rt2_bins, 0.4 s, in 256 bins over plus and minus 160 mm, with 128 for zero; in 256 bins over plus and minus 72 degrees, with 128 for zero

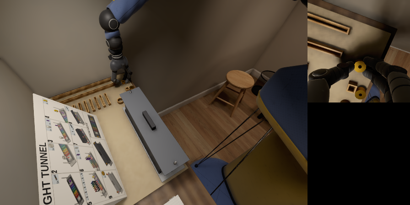R 654 -604 32, 1 0 -100, -79 -61 -1, 18, tips 0 -21 176, 15 20 178, -15 20 177. Base. Camera 549 94 663, -9 -62 -78, -99 13 1

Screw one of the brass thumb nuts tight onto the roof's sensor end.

0 128 127 139 128 128 128 250 128 130 127 128 127 128 128 127 128 128 128 128
